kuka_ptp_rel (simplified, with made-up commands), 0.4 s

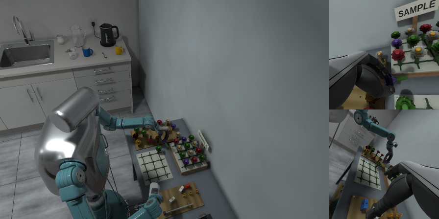R joints 28 49 -30 105 94 -66 -53, 412 -186 193, 5 25 -97, 19 95 26, 96, tips 15 -12 123, 21 106 124, 4 106 125. L joints 17 17 -11 99 5 -77 60, 519 258 102, 13 -32 -94, -76 -64 11, 33, tips 15 -20 125, 22 -71 126, 4 -66 126. Torso joints 428. Base. Camera 343 -749 1424, 11 70 -70, 99 -9 6

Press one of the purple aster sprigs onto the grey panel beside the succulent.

L: PTP_REL {A1 0.73, A2 3.23, A3 -6.74, A4 5.86, A5 -3.44, A6 -3.67, A7 -7.50}
L: GRIP(15.1)
L: SET_thumb({thumb_x 0.1, thumb_y -1.1, thumb_z 0.1})
L: SET_index({index_x -0.9, index_y 1.8, index_z -0.4})
L: SET_middle({middle_x 0.9, middle_y 1.7, middle_z -0.2})
